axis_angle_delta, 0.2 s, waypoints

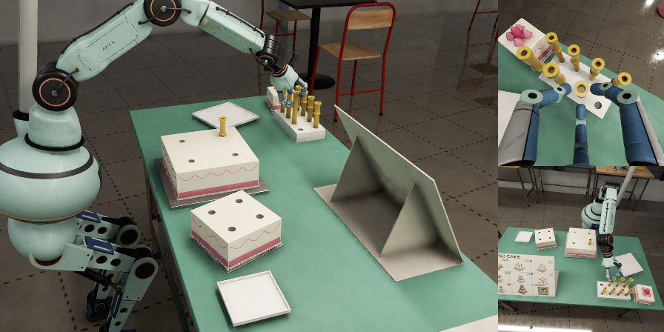R 720 -84 147, 58 24 -78, -3 -95 -32, 35, tips 0 -25 147, 22 12 147, -22 13 147. Base. Camera -190 -1422 779, 42 76 -50, 88 -47 1

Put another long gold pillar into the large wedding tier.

position: 0.5 0.2 -1.2; rotation: -0.10 -0.94 -0.33 0.2; gripper: 3.4; thumb: 0.0 0.0 0.0; index: 0.0 0.0 0.0; middle: 0.0 0.0 0.0
